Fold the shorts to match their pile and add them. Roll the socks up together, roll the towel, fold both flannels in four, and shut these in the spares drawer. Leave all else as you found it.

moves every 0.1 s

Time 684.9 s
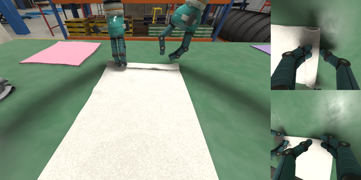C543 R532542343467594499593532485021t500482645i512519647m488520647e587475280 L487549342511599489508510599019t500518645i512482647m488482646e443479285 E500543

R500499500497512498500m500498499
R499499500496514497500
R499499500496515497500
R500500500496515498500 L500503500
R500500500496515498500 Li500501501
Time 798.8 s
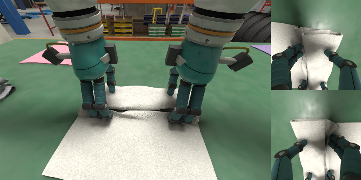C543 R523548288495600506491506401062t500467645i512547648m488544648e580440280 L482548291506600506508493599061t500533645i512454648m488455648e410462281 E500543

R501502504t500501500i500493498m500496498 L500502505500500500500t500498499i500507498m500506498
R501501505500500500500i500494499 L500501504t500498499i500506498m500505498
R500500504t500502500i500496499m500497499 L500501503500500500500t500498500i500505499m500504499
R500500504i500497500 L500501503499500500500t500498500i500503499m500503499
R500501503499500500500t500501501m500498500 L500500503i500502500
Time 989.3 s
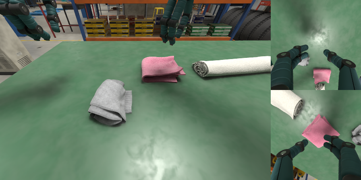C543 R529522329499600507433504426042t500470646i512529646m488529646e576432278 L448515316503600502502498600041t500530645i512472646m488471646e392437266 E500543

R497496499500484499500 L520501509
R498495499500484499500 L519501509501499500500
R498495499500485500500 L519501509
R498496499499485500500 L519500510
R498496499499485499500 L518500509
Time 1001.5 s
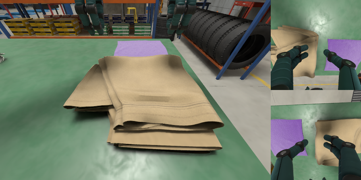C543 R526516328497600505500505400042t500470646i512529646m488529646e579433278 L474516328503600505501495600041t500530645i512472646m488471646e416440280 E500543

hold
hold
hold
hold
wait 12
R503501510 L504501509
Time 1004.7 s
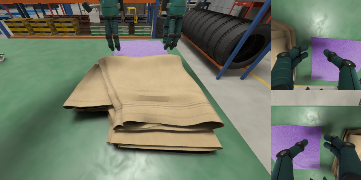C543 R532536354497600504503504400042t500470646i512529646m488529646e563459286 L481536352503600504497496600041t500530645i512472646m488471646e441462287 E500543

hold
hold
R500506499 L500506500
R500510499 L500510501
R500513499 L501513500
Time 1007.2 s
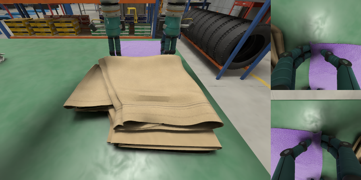C543 R532550355497600505503505400024t500480645i512521646m488519646e558470286 L481550354503600505497495600024t500521645i512478646m488481647e449473285 E500543

R500501503501500500500t500504500 L500502503t500496500m500505500
R499501504501500500500t500504500i500496500m500495500 L500502503501500500500t500496500i500504501m500505500
R500501504502500500500t500504500m500495500 L500502503501500500500t500496500m500505500
R500501504t500504500i500496500m500495500 L499502503501500500500t500496501i500504501m500505500
R500500504502500500500t500504501i500497501m500495500 L500503503502500500500t500496500i500504500m500505500
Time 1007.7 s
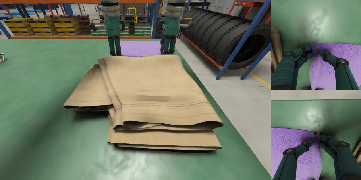C543 R532550357497600507503507400012t500486645i512517646m488513647e557471286 L481550356503600507496493600012t500515646i512483646m488488647e449474285 E500543

R500500503502500500500t500504501i500497501m500495500 L500503503502500500500t500495500i500505500m500505500
R500501503502500501500t500504501i500496501m500495500 L500503502502500500500t500495500i500505500m500505500
R500501502t500506499i500495500m500494499 L499502502t500495500m500506499
R500501501t500507499i500495500m500493499 L499502501t500495500i500504501m500506500
Rt500503499i500494500m500497499 Lt500494499i500505500m500507499
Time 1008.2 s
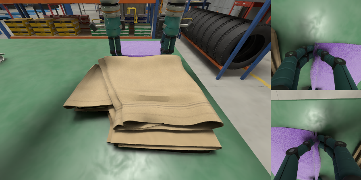C543 R532550358496599510503510401007t500489647i512512647m488513648e559470286 L481550357503599510496490599004t500511646i512488647m488491648e448473286 E500543

Rt500502499i500494500 Lt500499499i500505500
Ri500494499 Li500506500m500502499
Ri500493499 Lt500499499i500506500
Ri500493499 L500502500500500500500i500506500
Ri500493499 Lt500498499i500507499
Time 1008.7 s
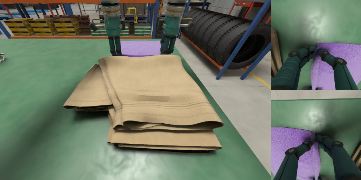C543 R532550358496599510503510401005t500487647i512507648m488512648e559470286 L481550356503599510497490599003t500512646i512493648m488492648e448473286 E500543

Ri500497499 Li500505499m500503499
Rt500512495i500491496m500490496 Lt500489495i500508496m500509496
R501500501t500521490i500485492m500484493 Lt500480491i500514493m500516493
R501495501t500526485i500480489m500479490 L499497501t500474487i500519490m500520490
R500488502501500500500t500525486i500481490m500481491 L499489501
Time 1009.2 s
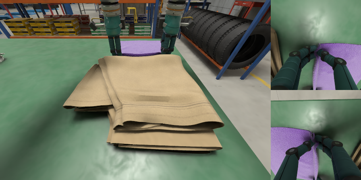C543 R532548358496599510503510401000t500490645i512505647m488506645e559469286 L480548357503599510497490599000t500511646i512495647m488495646e447472286 E500543

R500483502 L499483501501500500500t500476487
R501481501501500499500 L499481501
R500480501501500500500 L498481501501501500500
R500480501501501500500 L498479501
R500478500 L498477502501500500500
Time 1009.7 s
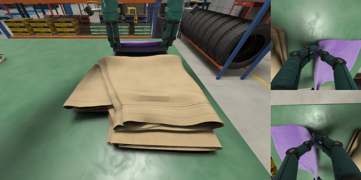C543 R532537359497599512503512401000t500490645i512505647m488506645e562461286 L480537357503599512497488599000t500511646i512495647m488495646e443464287 E500543

R500477500 L498478501
R499476500 L498476501
R499477499501501500500 L498476501500501500500
R499475500 L497475501501501500500
R498474500 L497475500
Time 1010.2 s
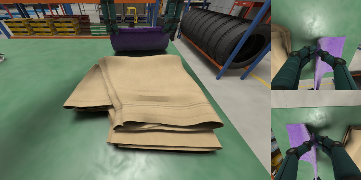C543 R531523359497599514502514401000t500490645i512505647m488506645e564452285 L479523358503599514498486599000t500511646i512495647m488495646e440456287 E500543

R497474500500500500500 L497474501
R498475500 L497475501
R498475499501501500500e498483497 L497475501501501500500
R497475500e497483497 L497475500
R497475499 L496474499
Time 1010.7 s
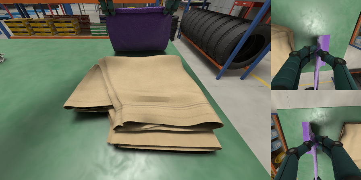C543 R530509359497599515501515401000t500490645i512505647m488506645e564444284 L477509358503599515499485599000t500511646i512495647m488495646e438448285 E500543

R497478498499500500500 L496478499
R497475498499501500500 L497475499499500500500
R497477496498501500500 L496477496498501501500
R496479493 L496479494498501501500
R496480492498500500500 L495480494
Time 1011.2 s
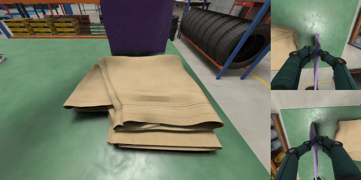C543 R527496356497599513500513401000t500490645i512505647m488506645e562438282 L475496356503599513500487599000t500511646i512495647m488495646e437442284 E500543

R497481492 L496481493499500500500
R497483492498501500500 L496482493498500500500
R497483493 L496483493
R497485493 L496485494499500500500
R498490495 L497491496
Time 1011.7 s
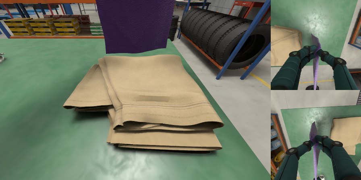C543 R526487352497599511499511401000t500490645i512505647m488506645e562432280 L473487352503599511500489599000t500511646i512495647m488495646e434436283 E500543

hold
hold
hold
hold
B500502500
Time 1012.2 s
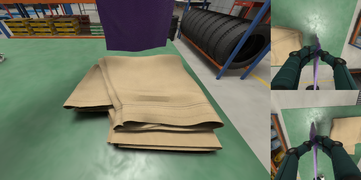C543 R525486352497599510499510401000t500490645i512505647m488506645e562431280 L473486352503599510500490599000t500511646i512495647m488495646e434436282 E500543

B500505500
B500508500
R499500500499500499500 B500512500
B500515500
B500518500
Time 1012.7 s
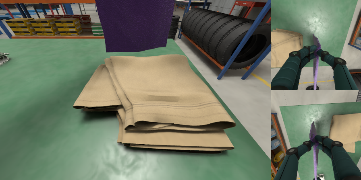C543 R525486352497599510500510400000t500490645i512505647m488506645e562432280 L473487352503599510500490599000t500511646i512495647m488495646e435436282 E500543

B500521500
B500524500
B500526500
B499528499
B499531499
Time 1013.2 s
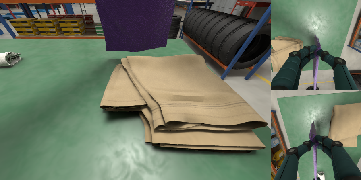C543 R525486352497600510500510400000t500490645i512505647m488506645e563432280 L473487352503599510500490599000t500511646i512495647m488495646e435436282 E500543

B500533500
B500534500
R500501501 B500536500
B500537500
B500537500
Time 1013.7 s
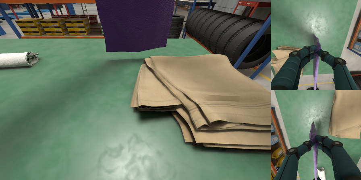C543 R525486352497600510500510400000t500490645i512505647m488506645e563432280 L473487352503599510500490599000t500511646i512495647m488495646e436436282 E500543

B499538500
B499538500
B500538499
B500538499
B500537500
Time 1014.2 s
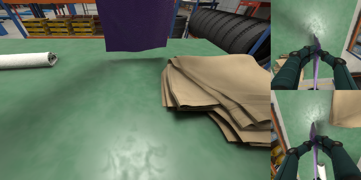C543 R525486352497600510500510400000t500490645i512505647m488506645e563432280 L473487352503599510500490599000t500511646i512495647m488495646e436436282 E500543

B500536500
B500534500
B500532500
B499531500
B499529500
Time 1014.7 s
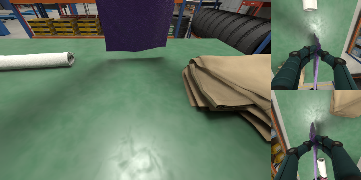C543 R525486352497600510500510400000t500490645i512505647m488506645e563432280 L473487352503599510500490599000t500511646i512495647m488495646e435436282 E500543

B500527500
B500524500
B500521499
B500518499
B500516500
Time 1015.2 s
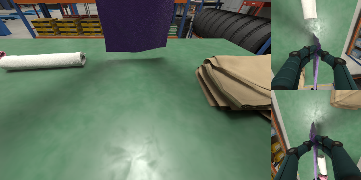C543 R525486352497600510500510400000t500490645i512505647m488506645e562432280 L473487352503599510500490599000t500511646i512495647m488495646e434436282 E500543

B500512500
B500509500
B500505500
hold
hold
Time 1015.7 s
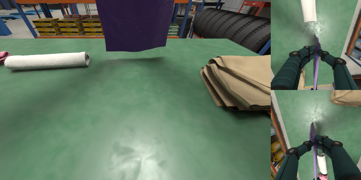C543 R525486352497600510500510400000t500490645i512505647m488506645e561432280 L473487352503599510500490599000t500511646i512495647m488495646e434436282 E500543

R501500500
L500500500
hold
hold
hold
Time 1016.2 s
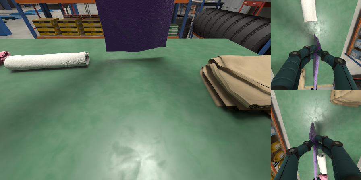C543 R525486352497600510500510400000t500490645i512505647m488506645e561432280 L473487352503599510500490599000t500511646i512495647m488495646e434436282 E500543

hold
hold
hold
hold
hold
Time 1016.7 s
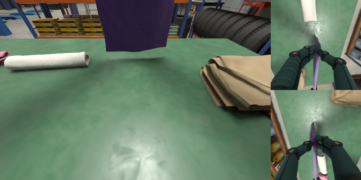C543 R525486352497600510500510400000t500490645i512505647m488506645e561432280 L473487352503599510500490599000t500511646i512495647m488495646e434436282 E500543

hold
hold
hold
hold
hold
hold
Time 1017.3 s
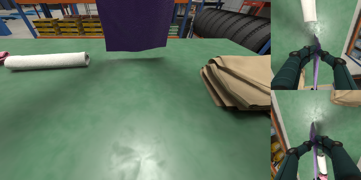C543 R525486352497600510500510400000t500490645i512505647m488506645e561432280 L473487352503599510500490599000t500511646i512495647m488495646e434436282 E500543

hold
hold
R500502495 L500500495
R500503490499500500500 L499501490499500500500
R501503488 L499501487
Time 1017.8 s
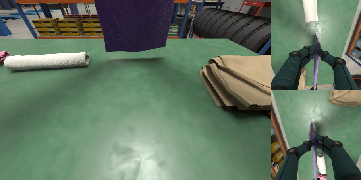C543 R525487349497600509500509400000t500490645i512505647m488506645e564431280 L473487349503599510500490600000t500511646i512495647m488495646e431435282 E500543

R501505487499500500500 L500503487498500500500
R501506486498500500500 L500503487
R501506486 L500504486498500500500
R500506486499500500500 L499504486498500500500
R501507486498501500500 L499505485498500500500
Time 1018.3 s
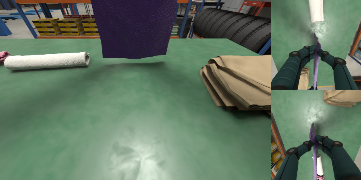C543 R525491341497600507500507400000t500490645i512505647m488506645e570428278 L473489342503600507500493600000t500511646i512495647m488495646e425433280 E500543

R501508486 L499506485498500500500
R501509485498500501500 L500507486
R501510485 L500509486498500500500
R501511486499500500500 L499510485
R501512486 L499511485
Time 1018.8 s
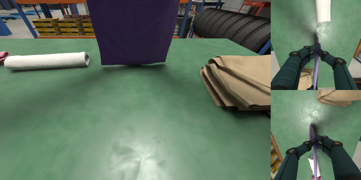C543 R525496333497600504499504400000t500490645i512505647m488506645e576428276 L473494333503600504501496600000t500511646i512495647m488495646e419433279 E500543

R501512485498500500500 L499513485499500500500
R501513485 L499514485498500500500
R501514486 L500513486
R501513486499501500500 L499513486499500500500
R501513485498500500500 L499513485499500500500
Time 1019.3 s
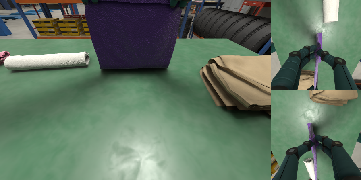C543 R525503325496600502499502400000t500490645i512505647m488506645e580428275 L473501325503600502501498600000t500511646i512495647m488495646e414434278 E500543

R501514485 L499513486499500500500
R501515486 L499514486498500500500
R501515486499500500500 L500515486
R501514486498500499500 L500514486499500500500
R501514487e501500500 L499514487499500500500
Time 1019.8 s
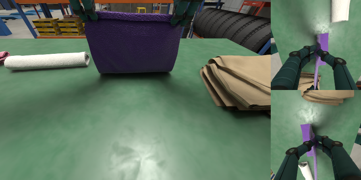C543 R525511317497600500500500400000t500490645i512505647m488506645e583429275 L473508317503600500501500600000t500511646i512495647m488495646e410436277 E500543

R501514487498501500500e501500500 L499514487498500500500
R501514487 L499514487
R501513487498500500500 L499513488498500500500e498501499
R501514488498500500500 L499514488498500500500
R501514489498500500500 L500513488498500500500
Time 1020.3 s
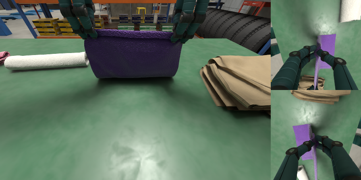C543 R525518310497600497499497400000t500490645i512505647m488506645e584430275 L473516310503600497501503600000t500511646i512495647m488495646e409438277 E500543

R501514489498500500500 L499514489498500500500
R501513489498500500500 L499513490498500500500
R501512489 L500512490
R501512490498500500500 L500512490499500500500
R501512491 L499512490498500500500
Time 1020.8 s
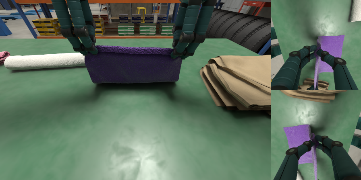C543 R525525304496600494499494400000t500490645i512505647m488506645e585433276 L473523304503600494501506600000t500510646i512495647m488495646e407441277 E500543

R501511492 L499511491
R501510492499500499500 L499510492499500500500
R501510493498500499500 L499509493499500500500
R501506496 L499506496
R501502499
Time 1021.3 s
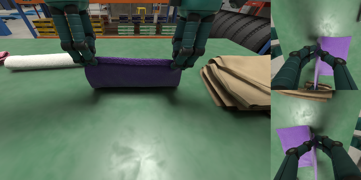C543 R525529301497600492499492400000t500490645i512505647m488506645e584435277 L473527301504600492501508600000t500510646i512495647m488495646e407443277 E500543

hold
R501501500500500500500
R501500501 L500500501
R502497506499499500500 L501497503498499501500
R503494511497498500500 L502493505497498501500
R503494513496497500500 L502492507497497500500
R503495514496497499500 L502494508496497500500
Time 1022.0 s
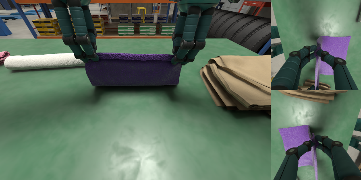C543 R526527304497599489502489401000t500490645i512505647m488506645e584436277 L474525303503599489498511599000t500510645i512495647m488495646e408443278 E500543

R502497515496498499500 L501497510495498500500
R500500516495498499500 L500500512495498500500
R500504516495499500500 L499504514495499500500
R499507515495500500500 L498508515495500500500
R499510515494500499500 L499512516494500500500
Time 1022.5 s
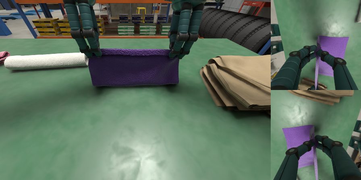C543 R526528312497598480505480402000t500490645i512505647m488506645e580442280 L474526309504598480495520598000t500510645i512495647m488495647e412447281 E500543

R500512515494500499500 L499514517494500500500
R500513514494500500500 L498515517494500500500
R499512513494499500500 L498515516494500500500
R499512513495499499500 L499515514495500500500
R500512512496500499500 L499514513496500500500
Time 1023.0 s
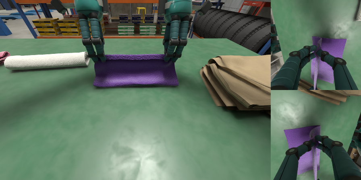C543 R526535319499595468505469405000t500491645i512505647m488506645e571453284 L474533317505595469495532595000t500510645i512495647m488495647e421457284 E500543

R500512511496500500500 L499514512496500500500
R500512510496500500500 L499514511496500500500
R500512510497500499500 L499514510497500500500
R499511509497500499500 L499513509497500500500
R499510508497500500500 L499512508497500500500
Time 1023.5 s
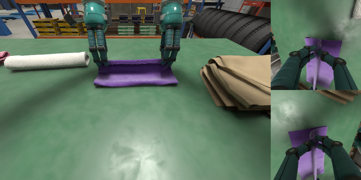C543 R525541325499592461505462408000t500491645i512505647m488506645e560463286 L473541323505592462495539592000t500510645i512495647m488495647e430466286 E500543

R500509506497500500500 L499510507497500500500
R500505503 L499506504
R500502501
L500500500
hold
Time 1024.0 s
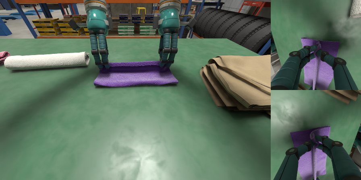C543 R525543326499591459505459409000t500491645i512505647m488506645e555468286 L473543325505591459496541591000t500510645i512495647m488495647e435469286 E500543

Rt500522488i500482490m500486493 Lt500478488i500518490m500517491
R500501501502500500500t500513493i500491494m500494497 L500501501502500500500t500487492i500509494m500508494
R500502503503500500500t500495499i500509499m500510501 L500502503503500500500t500505498i500491498m500491499
R501502503505500500500t500482501i500521500m500520502 L499502502505500501500t500518500i500483499m500479500
R501502502507500500500t500479501i500521500m500521501 L499502502507500501500t500520501i500479500m500478500
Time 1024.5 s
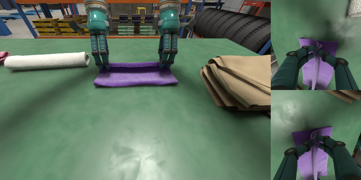C543 R525544327499593463505463407010t500486644i512512646m488514646e558466286 L473545326504593463495537593009t500514644i512489645m488488646e433468286 E500543

R500501502508500501500t500482501i500518501m500517501 L500501502508500500500t500518502i500481501m500481501
R499502503509500501500t500492500i500508500m500507500 L501502503509500500500t500507501i500490501m500492500
R499503505510500501500t500499500 L500503505510500500500
R499502508510500501500 L500502508510500500500t500499500
R499502509509500501500 L500502510510500500500m500501500
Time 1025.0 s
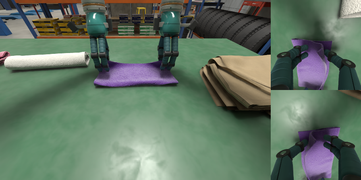C543 R525546330498598480505480402041t500470646i512528647m488528647e566460286 L473546329504598480495520598041t500530646i512472647m488471646e426464286 E500543

R500502511510500501500 L500502511510500501500
R500503511510500501500 L499502511509500501500
R499502512509500501500 L499502511509500500500
R498502511508500501500 L499503511508500500500
R499502510507500500500 L499502511507500500500
